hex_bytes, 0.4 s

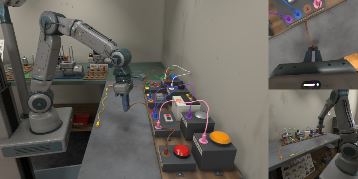R -35 386 752, 8 100 -2, -29 0 -96, 10. Camera 495, 0 37 93, 100 0 0

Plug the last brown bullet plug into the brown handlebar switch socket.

9E8908797905CAB51DFFF
